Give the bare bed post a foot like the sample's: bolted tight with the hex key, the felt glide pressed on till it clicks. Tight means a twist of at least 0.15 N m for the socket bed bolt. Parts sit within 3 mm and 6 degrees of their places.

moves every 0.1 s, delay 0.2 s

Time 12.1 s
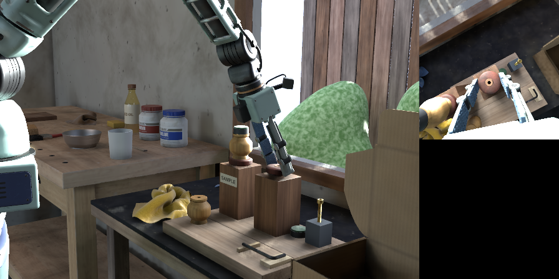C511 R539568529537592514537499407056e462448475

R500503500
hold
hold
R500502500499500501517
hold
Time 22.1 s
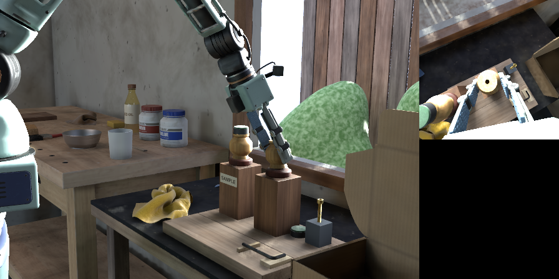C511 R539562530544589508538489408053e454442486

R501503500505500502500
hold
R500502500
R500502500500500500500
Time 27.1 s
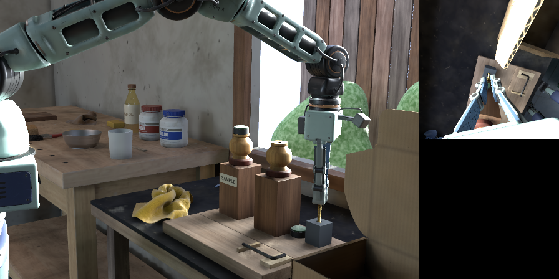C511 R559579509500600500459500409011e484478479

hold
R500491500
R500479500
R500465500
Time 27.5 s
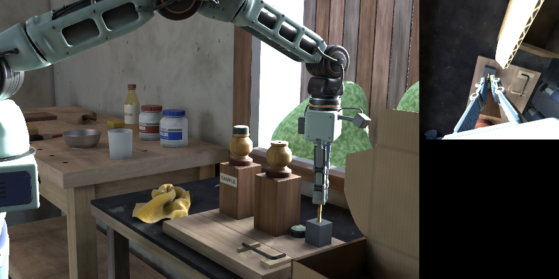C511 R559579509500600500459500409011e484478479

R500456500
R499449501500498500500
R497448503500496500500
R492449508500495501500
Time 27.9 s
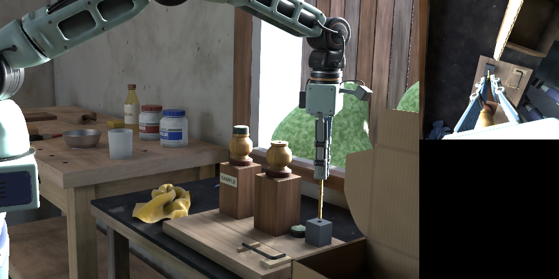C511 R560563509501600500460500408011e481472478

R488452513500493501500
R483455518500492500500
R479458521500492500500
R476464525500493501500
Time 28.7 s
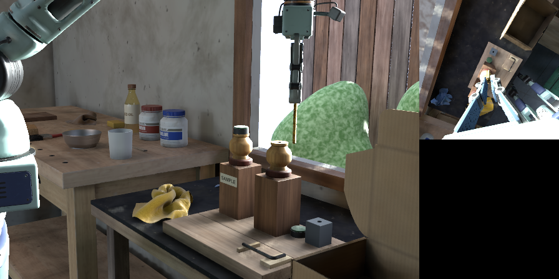C511 R545526524501600500479500402011e468455482

R491503509
R497505504501499501500
R500505501
hold
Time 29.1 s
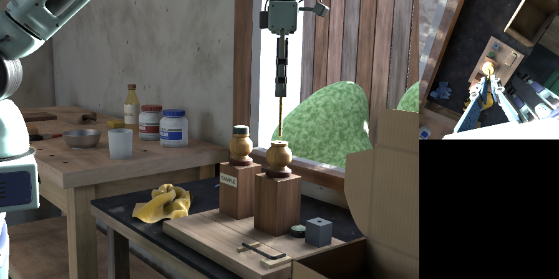C511 R539525530500600500483500402011e465451484

R500502500
hold
hold
hold
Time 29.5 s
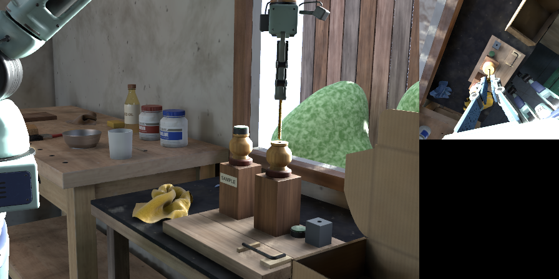C511 R540526530500600501483501401011e465452484

R500503500
R500506500
R500507500
R500506500
hold
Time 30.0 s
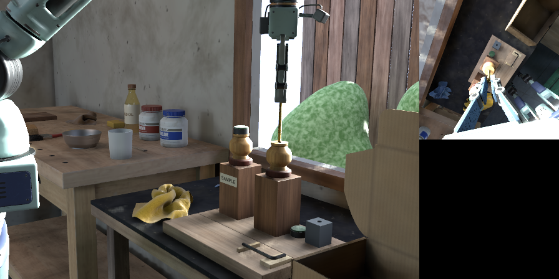C511 R540528530500600501483501401011e465452484

hold
hold
R500508500
R500518500
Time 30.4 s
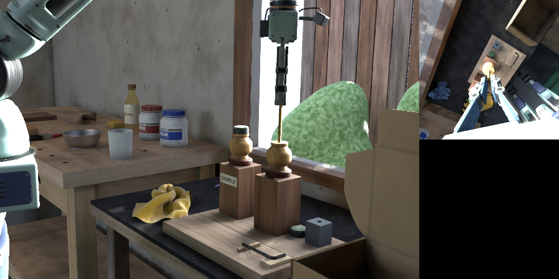C511 R540529530500600501483501401011e466452484

R500527500
R500530500
R500528500
R500523500500500499500
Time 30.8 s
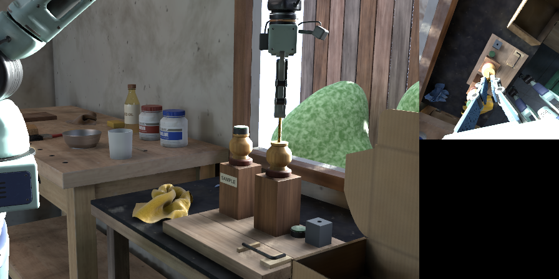C511 R540538530500600500483500401011e467453484

R499516500
R499510500
R500508499
R500507500
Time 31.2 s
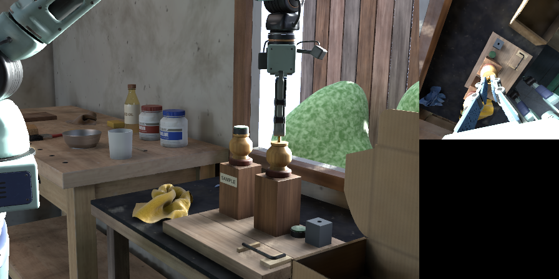C511 R539547530500600500483500401011e468455484

R500504500
hold
hold
R500502500
R500503500
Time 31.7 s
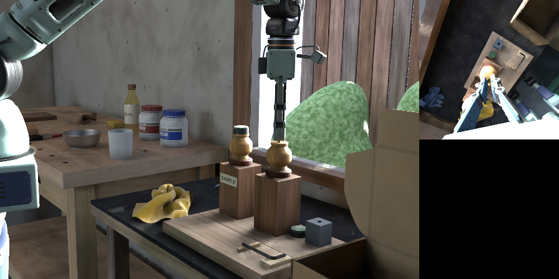C511 R540549530500600500483501401011e469456484

R500504500
R500505500
R500500500
hold
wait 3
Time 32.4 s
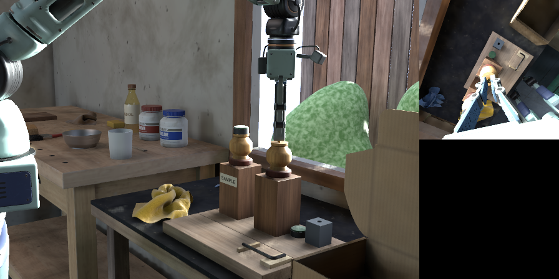C511 R540549530500600500483500401011e469456484

hold
R500501500500523500500
R500501500500546501500
R500501500499555501500
R500501500499556501500
R500501500499556500500
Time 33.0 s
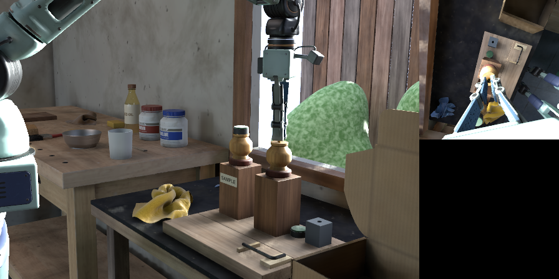C511 R540549530500600501451501413011e468455486

R500501500499556500500
R500501500500555501500
R500501500500555501500
R499501500499555501500
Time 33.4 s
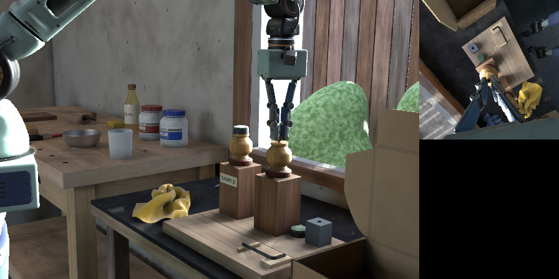C511 R540549530500600500402500479011e466454491

R499501500499556501500
R499501500499556501500
R499501500499555500500
R499501500500555500500
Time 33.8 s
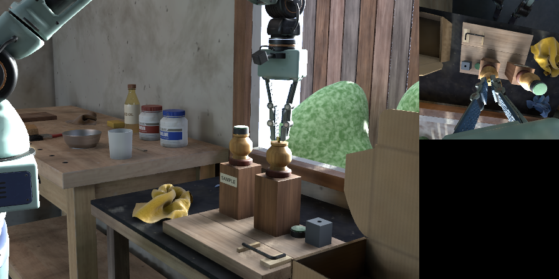C511 R540549530500600500419500559011e464453496

R499501500500556501500
R499501500500555501500
R499501500500556500500
R499501500499556500500
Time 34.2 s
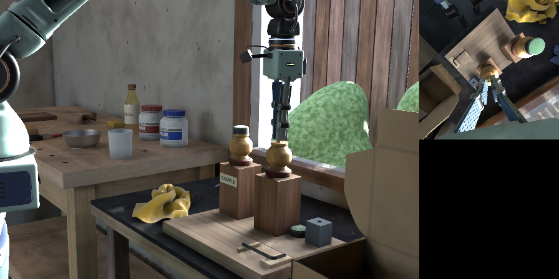C511 R540549530500600501489499599011e461454501

R499501501500555501500
R499501501500555500500
R499501501499556500500
R499501501500555500500
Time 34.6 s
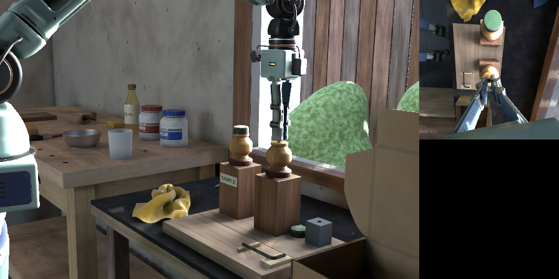C511 R540549529500600501567499574010e459454506

R499501501500555500500
R499501501500555501500
R499501501500556501500
R499501501499556500500
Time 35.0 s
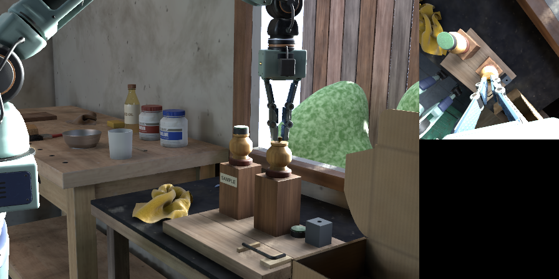C511 R540549529500600501600500500010e457455511

R500502501499548500510
R500501500500507500508
R500501500500464500500
R500502499500444500500
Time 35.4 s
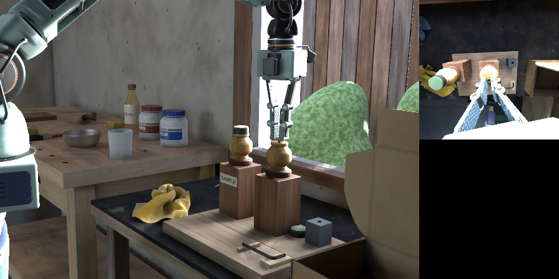C511 R540549530500600501569500428010e456457516

R501502500500440500500
R501500500500439500500
R500499500500439500500
R500499500500440500500
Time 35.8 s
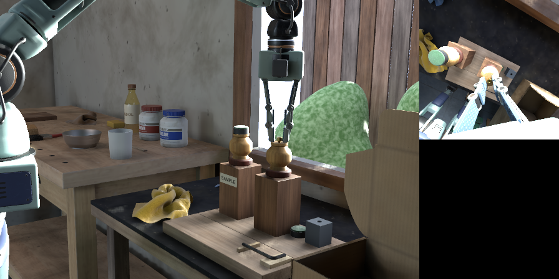C511 R540550530500600501599500488018e457455512

R500500500500441500500
R501500500501440500500
R501500500501441500500
R500500499500441500500
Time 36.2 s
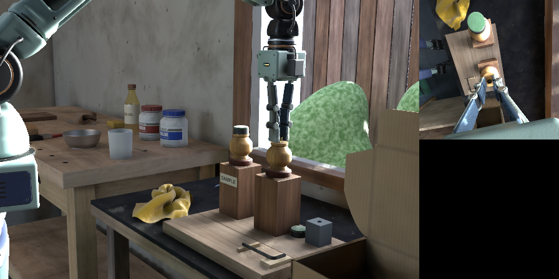C511 R539550530500600500570500571018e459454506

R500500500500441500500
R500500500500442500500
R500500500500441500500
R500500500500441500500
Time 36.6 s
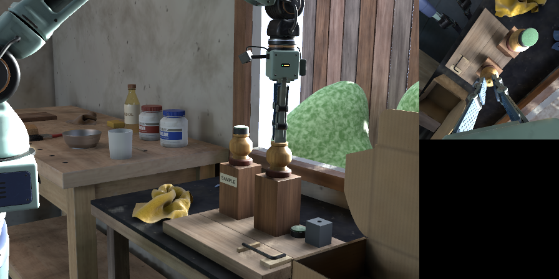C511 R540550530500600500488500599019e462454500

R500500500501441500500
R500500500501440500500
R500500500500441500500
R500500500500441500500
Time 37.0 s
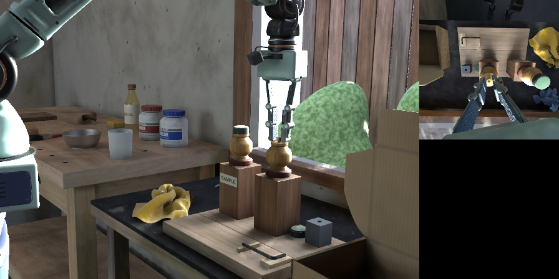C511 R540550530500600500415500553019e464454495

R500500500500441500500
R500500500500441500500
R500500500500441500500
R500500500501440500500
